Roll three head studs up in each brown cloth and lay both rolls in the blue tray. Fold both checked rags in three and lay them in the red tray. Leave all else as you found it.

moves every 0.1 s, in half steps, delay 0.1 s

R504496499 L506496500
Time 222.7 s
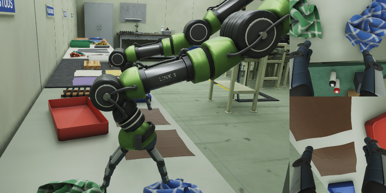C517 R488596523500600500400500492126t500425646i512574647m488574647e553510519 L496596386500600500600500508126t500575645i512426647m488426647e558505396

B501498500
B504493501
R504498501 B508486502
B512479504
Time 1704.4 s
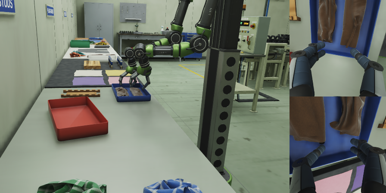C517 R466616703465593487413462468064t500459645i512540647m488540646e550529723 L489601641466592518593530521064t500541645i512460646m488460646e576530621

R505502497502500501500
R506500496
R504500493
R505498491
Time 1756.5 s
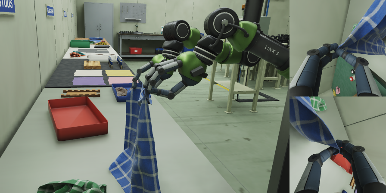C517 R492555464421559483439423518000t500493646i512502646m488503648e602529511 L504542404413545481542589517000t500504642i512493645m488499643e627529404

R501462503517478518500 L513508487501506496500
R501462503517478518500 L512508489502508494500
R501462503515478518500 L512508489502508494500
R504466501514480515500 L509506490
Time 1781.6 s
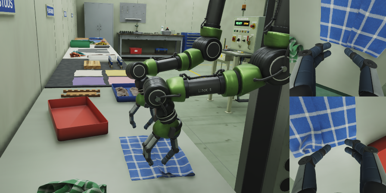C517 R497608501480598494403480489034t500474645i512525646m488525647e568528535 L512608431478598500593521531033t500526645i512475647m488476647e592528430

R535500507502502507500 Lt500491497i500507498m500507498
R561500514503504509500 L497498501498502499500t500498500i500502500m500502500
R578502519504506512500 L495496503t500491497i500508498m500508498
R588504521504506514500 L495496503t500502502i500500501m500500501
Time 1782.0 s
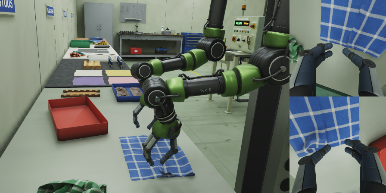C517 R502608502477597495403477490034t500474645i512525646m488525647e573529537 L512608431479598500593520530025t500521644i512479646m488479646e591528430

R590506519504506512500 L493498502498502499500t500496499i500504499m500504499
R591510517501504509500 L493498502t500504502i500498501m500497501
R588514514 L493498502
R572520511 L493498502
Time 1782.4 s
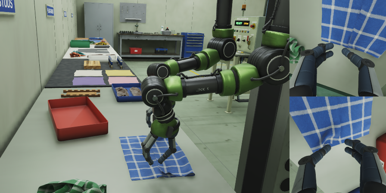C517 R516610505471596498405471493034t500474645i512525646m488525647e587528544 L511608431479598499593520529022t500520645i512481646m488481646e590528430

R554524509 L493498502500502500500
R534530507 L493498502
R519534506 L493498502499502497500
R509532505 L495496503
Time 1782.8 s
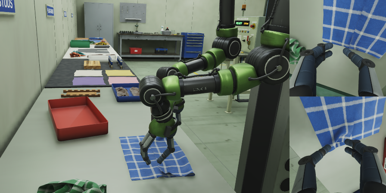C517 R524614507470595498405470493034t500474645i512525646m488525647e594527548 L509608432479598499594520528026t500522646i512480646m488479646e588528430

R501524503 L494496504498502499500
R497516501 L494496504498502499500
R492508499 L495498503
R484504499 L493498502
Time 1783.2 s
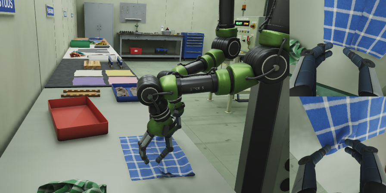C517 R524618507470595497405470493034t500474645i512525646m488525647e593527548 L508608432480598498594520527026t500522646i512480646m488479646e586528431

R475502500 L493498502500502500500
R469500498 L493496502
R463500498 L493496502498502499500
R463500498 L495496503498502499500
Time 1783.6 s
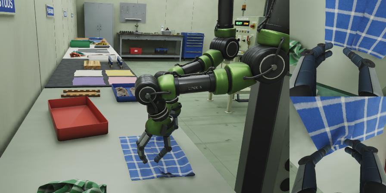C517 R519618507470595497405470493034t500474645i512525646m488525647e589528545 L507607432480598498594520527026t500522646i512480646m488479646e585527431

R463500498 L495498503
R463498496 L495498503498502499500
R467500498 L493498502
R467498498 L493496502499502497500
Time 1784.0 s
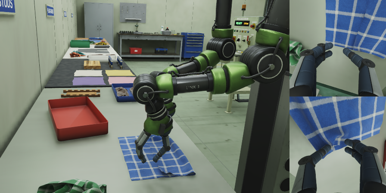C517 R513618506470595497405470493034t500474645i512525646m488525647e585528543 L506607433481598498595519525026t500522646i512480646m488479646e583527431

R471500499 L493498502
R470498501 L493498502
R472498501 L493498502500502500500
R472500501 L493496502
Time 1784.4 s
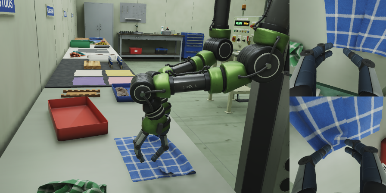C517 R509618506470595497405470493034t500474645i512525646m488525647e582529541 L504607433482598497595518525026t500522646i512480646m488479646e582527431

R470500501 L495496503498502499500
R468500500 L495496503498502499500
R466498499 L495498503
R463494496501498498500 L492498504
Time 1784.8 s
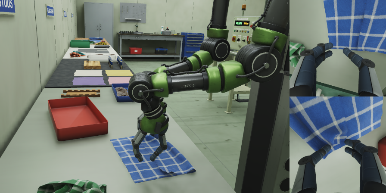C517 R504618506470596497405470493034t500474645i512525646m488525647e578529539 L503607433482598497595518524026t500522646i512480646m488479646e580527431

R460488493502494494500 L492498504500502500500
R454478487501492492500 L492498504498502499500
R449470483501492490500 L495498503
R448462479502490488500 L495498503498502499500
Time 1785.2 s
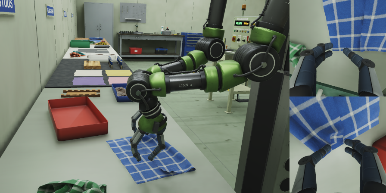C517 R497616505473596497404473490034t500474645i512525646m488525647e572529536 L502606434482598497596518523026t500522646i512480646m488479646e579526431

R451458477502490488500 L495496503
R454456474501488490500 L493496502
R460458474501488492500 L493496502500502500500
R468464475503488492500
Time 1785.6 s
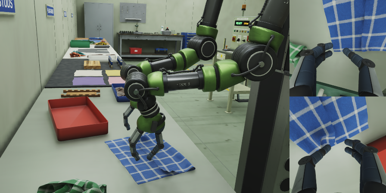C517 R489610501480598496403480484034t500474645i512525646m488525647e560527532 L500606434482598496596518522026t500522646i512480646m488479646e577526431

R477470480502490494500 L497498501
R486480485
R494488492501496498500
hold
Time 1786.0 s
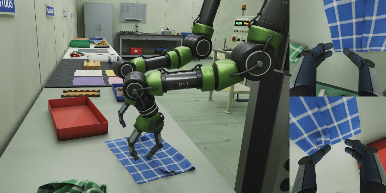C517 R486606498483598496404482479034t500474645i512525646m488525647e555526529 L500606434482598496596518521026t500522646i512480646m488479646e576526431

L502498501
hold
hold
B501497505
B506487517
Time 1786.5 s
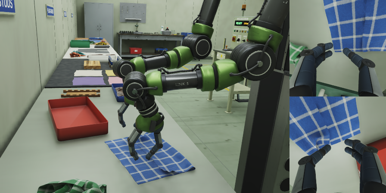C517 R485606498483598496404482478034t500474645i512525646m488525647e555526529 L500606434482598496596518522026t500522646i512480646m488479646e576526432

B512473535
L498500506499500497500 B518461551
B521454561
B523452564
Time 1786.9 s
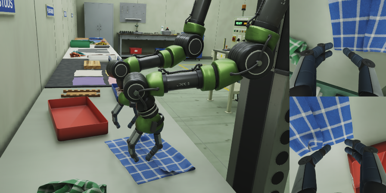C517 R478606494483598495407482468034t500474645i512525646m488525647e545525533 L499606432483598495593518532026t500522646i512480646m488479646e575525437

B521456560
B517464549
B511476533
B505490515
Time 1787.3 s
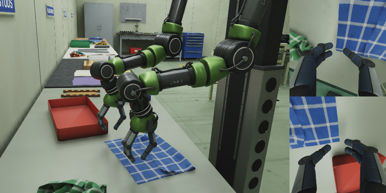C517 R464606489485598491414483453034t500474645i512525646m488525647e524526537 L496606431485599491587517547026t500522646i512480646m488479646e571525449

hold
hold
hold
hold
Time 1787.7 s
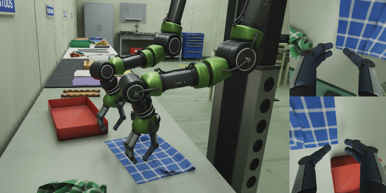C517 R466605487484598492414482452034t500474645i512525646m488525647e524526537 L498606430485598492586517548026t500522646i512480646m488479646e571525449

hold
hold
hold
hold
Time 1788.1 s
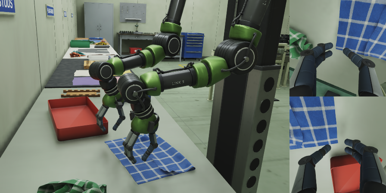C517 R465606488485598492414483452034t500474645i512525646m488525647e523526537 L497606430485599491586517548026t500522646i512480646m488479646e571525449

hold
hold
hold
hold
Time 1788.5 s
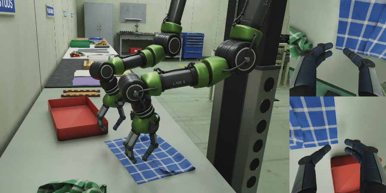C517 R466606487484598492414482452034t500474645i512525646m488525647e523526537 L497606430485599492586517548026t500522646i512480646m488479646e571525449

hold
R504504501m500499500 L504504501
R510510501501500498500t500506499i500495499m500495499 L506510500501500498500
R514520502501500496500t500503500i500497500m500497500 L511520499501500496500
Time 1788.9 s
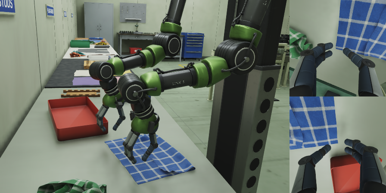C517 R465606487485598492414482452034t500474645i512525646m488525647e523526537 L497606430485599491586517548026t500522646i512480646m488479646e571525449

R516528501502502494500t500505499i500496499m500496499 L511526497504502495500
R516532501504502493500t500512496i500490497m500490497 L511530497504502495500
R514532502504502493500t500502500i500498500m500498500 L509530499504502495500
R512530502505502491500t500507498i500495499m500494499 L508530501504500493500
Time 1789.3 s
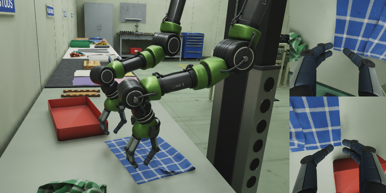C517 R468611488488599494413486453015t500484643i512517645m488517645e522525536 L499611430488599493587514547026t500522646i512480646m488479646e569525448

R509530503505500491500t500494503i500504502m500504502 L508530501505500491500
R508528503506500489500 L506528502506500489500
R506526502506500489500t500494502 L506526502506500487500
R505524504506500487500 L504524501506500487500
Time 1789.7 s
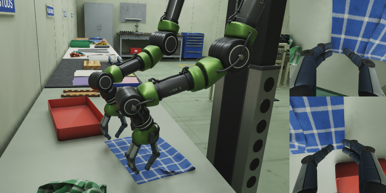C517 R469615488493600496412492453023t500480645i512520646m488519646e519524533 L500615430493600496588509548026t500522646i512480646m488479646e565523447

R504520501506500489500 L504520501506500489500
R503516503505500491500m500501500 L503516503505500491500
R504512501503500492500 L503512503504500493500
R504510501502500494500 L503510503504500495500
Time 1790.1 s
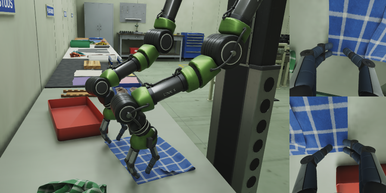C517 R470619488498600499412498453025t500478645i512521646m488520647e514521529 L500619430498600499588502548026t500522646i512480646m488479646e559521445

R504508501502500494500 L504508501
L502504501501500496500
R500502500 L502502501
L502500501
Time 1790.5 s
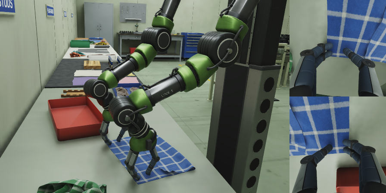C517 R470620488501600500412501453025t500478645i512521646m488521647e511520527 L500620430501600500588499548026t500522646i512480646m488479646e555519444

hold
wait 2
R501500503 L502500501
R501502503 L502502501
R501504503 L502504501
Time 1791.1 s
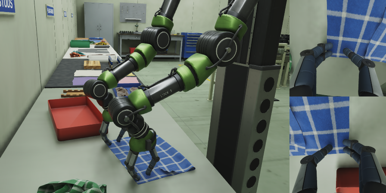C517 R470621488501600500412501453025t500478645i512521646m488521647e510519527 L500621430501600500588499548026t500522646i512480646m488479646e554518443

R502506501 L502504501
R504508501 L502504501
R504506501
Li500498501
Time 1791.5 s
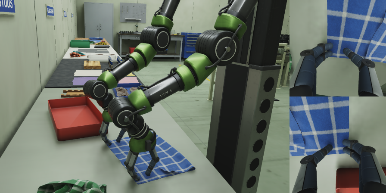C517 R470621488501600500412501453025t500478645i512520646m488520646e510519526 L500621430501600500588499548025t500522646i512480646m488479646e553518443

R504504501501500498500m500501501
Ri500502501 Lm500499501
hold
Rm500502501 Li500497501
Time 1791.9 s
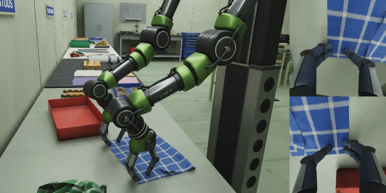C517 R469621488501600500412501453025t500478645i512520646m488520646e509519526 L500621430501600500588499548025t500522646i512480646m488480646e553518443

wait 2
R502504501t500505500i500497501m500496501 Lt500495500i500503501m500504501
R500502500 L500502500i500504501
R498504499t500505500i500496500m500496500 L498502499t500495500i500504500m500505500
R498504499t500505500i500495500m500495500 L499504497t500495500i500505500m500505500
R498504499t500505500m500495500 L499504497t500495500i500505500m500505500
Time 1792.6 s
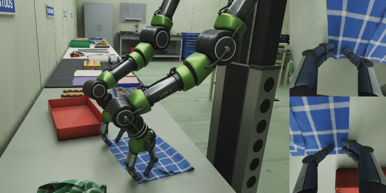C517 R469621488501600500412501453017t500483645i512517646m488516646e509518526 L500621430501600500588499548017t500518646i512484646m488484647e553518443

R498504499t500505500i500496500 L497502497t500495500m500504500
R496502499t500505500i500496500m500496500 L497502497t500495500i500504500m500504500
R494504498t500504501i500496501m500496501 L495502496t500495500i500504500m500504500
R494504498t500504501i500497501 L495502496t500495500i500504500m500504500
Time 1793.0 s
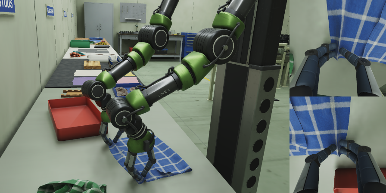C517 R468621487502600500412502453005t500489645i512511646m488511646e507517524 L499621429501600500588499548005t500512645i512489646m488490646e551517442

R494504498t500505500i500496500m500496500 L495502496t500496500i500504500m500504500
R496504499t500501500i500496500m500495500 Lt500496500i500504500m500504500
Ri500495500 L498504499t500500501i500504500m500504500
R500504500i500495500m500495500 L500504500t500501500i500505500m500505500
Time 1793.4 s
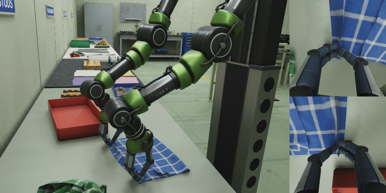C517 R467621487502600501412502453000t500492646i512507647m488507647e506516523 L498621429501600500588499548000t500508646i512493646m488494646e549515441

Ri500495500m500494500 L500504500t500500499i500505500m500505500
Rt500505498i500497499m500497499 L502504501i500506500m500505500
R503502503t500515493i500491495m500490495 L504502501t500493497i500503498m500503498
Rt500523488i500485492m500485492 Lt500484493i500509495m500509495
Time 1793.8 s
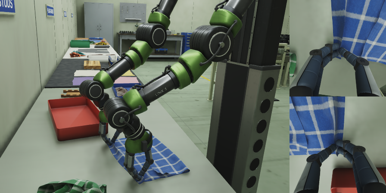C517 R467621487502600501412502453000t500489646i512504647m488504647e505516523 L497621428501600500588499548000t500511646i512496647m488497647e548515441

R504502501t500524487i500483491m500483491 Lt500476488i500515491m500515491
Lt500476487i500517491m500517491
hold
hold
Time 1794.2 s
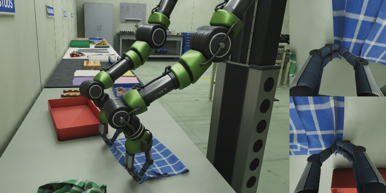C517 R467621487502600500412502453000t500492645i512504646m488503646e505516523 L497621429501600500588499548000t500508645i512496646m488497646e549515441

hold
R504498501499500502500 L504500501
R504496501 L504498501499500502500
R505492504498500506500 L506494502499500504500
R505488504497500508500 L508490503498500506500
R507486504497500508500 L508484501497500508500
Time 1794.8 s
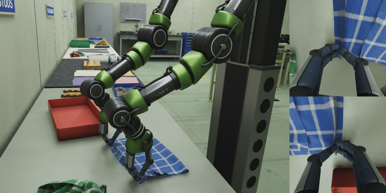C517 R467620487500600500412500453000t500492645i512504646m488503646e507517524 L497621429500600500588500548000t500508645i512496646m488497646e550516442

R507482504495500509500 L510482501495500509500
R509480505495500509500 L510478501495500509500
R511478506495500509500 L511478504494500511500
R513474506494500511500 L513474506494500511500
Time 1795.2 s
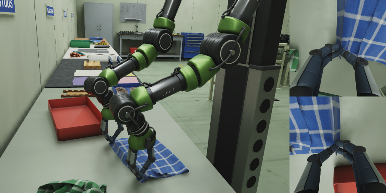C517 R468618487496600498412495453000t500493645i512504646m488503646e513521529 L499618429496600498588504548000t500508645i512496646m488497646e557520444

R516472509494500511500 L516472508494500511500
R520470511494500513500 L520470511494500513500
R523470514494500513500 L522470511494500513500
R527470515494500511500 L525472514494500511500
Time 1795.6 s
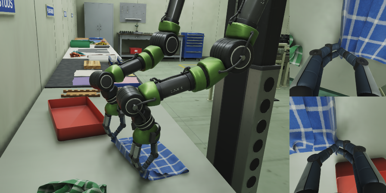C517 R470614488490599495413489453000t500493645i512504646m488503646e520524534 L501614430490599495587511547000t500508645i512496646m488497646e567524447

R530472516494500511500 L527472515494500511500
R534476518495500509500 L532474517495500509500
R537478521495500509500 L536476518495500509500
R539482521495500509500 L540480519495500509500
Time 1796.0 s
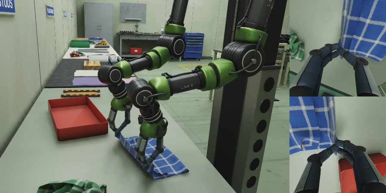C517 R474610491484598492413482453000t500493645i512504646m488503646e529527541 L504610432484598492586518547000t500508645i512496646m488497646e577527451

R541486522 L539486521496500507500
R543492523 L541492522
R543496523 L541498522500500500500
R544502525501500498500 L543502523
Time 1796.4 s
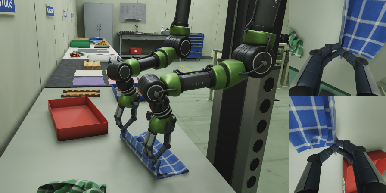C517 R480608494481598490414479454000t500493645i512504646m488503646e536528548 L510607435481598490586522547000t500508645i512496646m488497646e586528454

R544506525 L541506522501502496500
R543508523503500497500 L541508522501502496500
R541510522504500495500 L537510521504500495500
R537512521504500495500 L535512520504500495500
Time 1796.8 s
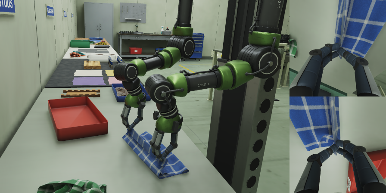C517 R487609498482598491414480453000t500493645i512504646m488503646e542529553 L517609439483598491587519546000t500508645i512496646m488497646e593529455

R534514520503500492500 L532514517504500493500
R530516516503500492500 L530516516504500493500
R527518515504500493500 L529518514504500493500
R525518514504500493500 L525518513504500493500
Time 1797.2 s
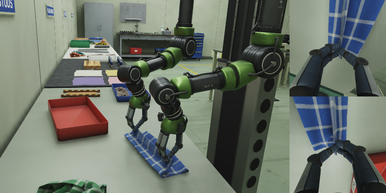C517 R492611501486599493413485453000t500493645i512504646m488503646e544529554 L522611441487599493587515547000t500508645i512496646m488497646e595529456

R522516511504500493500 L522516511504500493500
R520514511504500493500 L516514509503500492500
R516514508503500492500 L514512509503500492500
R515512507503500492500 L513512506503500492500
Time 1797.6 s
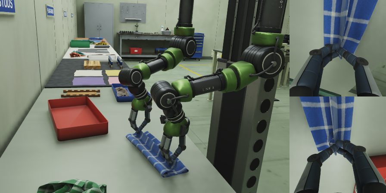C517 R495613502489599495413488453000t500493645i512504646m488503646e544529554 L525613443490599495588511547000t500508645i512496646m488497646e595529456

R511510506503500492500 L511510506504500495500
R509508505 L509508505504500495500
R507506504503500497500 L507506504
hold
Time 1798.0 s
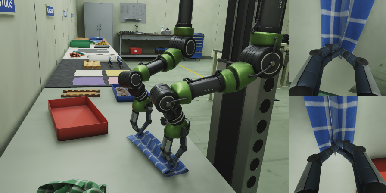C517 R497615503493600496412492453000t500493645i512504646m488503646e543529554 L526615443493600497588508547000t500508645i512496646m488497646e594529456

hold
L502500501
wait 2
Rt500519490i500487493m500487493 L502500501t500481490i500513493m500513493
R501500503501500498500t500504496i500500498m500501498 L504502501501500498500t500495495i500500497m500499497
R503502503t500488500i500511500m500511500 L506502502t500512500i500484500m500485500
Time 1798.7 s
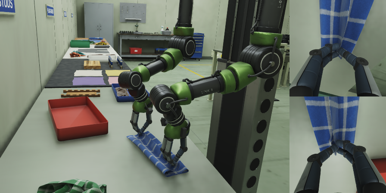C517 R497615503494600497412493453000t500492645i512504646m488503646e543529553 L527616444494600497588507547000t500508645i512496646m488497646e593529456

R506504506t500482501i500521501m500517501 L508504503t500518501i500482501m500479501
R508504507501500498500t500481501i500522501m500521501 L508502503501500498500t500519502i500480502m500480502
R510502508t500490501i500513501m500514501 L511502504t500510501i500489501m500489501
R512500508m500507500 L513502506i500495500m500496500
